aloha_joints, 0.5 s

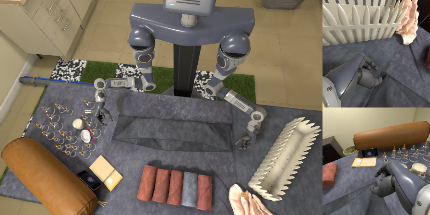R joints 71 7 -5 103 49 -86 1, 383 -431 155, 43 56 -71, 75 -66 -6, 17, tips 15 24 124, 15 69 125, 6 44 74, -10 40 66, -22 39 60. L joints 35 0 20 93 33 -75 18, 387 390 35, 36 -62 -70, -53 -75 40, 12, tips 15 -28 125, 15 -66 126, 7 -44 75, -10 -40 66, -21 -39 59. Torso joints 479. Camera 653 18 1135, -38 -13 -92, -16 99 -7
[0.614, -0.001, 0.341, 1.632, 0.569, -1.304, 0.309, 0.13, 0.015, -0.028, 0.125, 0.015, -0.066, 0.126, 0.007, -0.044, 0.075, -0.010, -0.040, 0.066, -0.021, -0.039, 0.059, 1.234, 0.127, -0.093, 1.790, 0.851, -1.498, 0.010, 0.18, 0.015, 0.024, 0.124, 0.015, 0.069, 0.125, 0.006, 0.044, 0.074, -0.010, 0.040, 0.066, -0.022, 0.039, 0.060, 0.479]

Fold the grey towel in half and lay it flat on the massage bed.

[0.678, -0.008, 0.408, 1.864, 0.692, -1.502, 0.266, 0.25, 0.015, -0.019, 0.125, 0.015, -0.074, 0.126, 0.007, -0.044, 0.075, -0.010, -0.040, 0.066, -0.022, -0.039, 0.059, 1.234, 0.127, -0.093, 1.791, 0.851, -1.499, 0.009, 0.18, 0.015, 0.023, 0.125, 0.015, 0.070, 0.125, 0.006, 0.044, 0.074, -0.010, 0.040, 0.066, -0.021, 0.039, 0.059, 0.479]
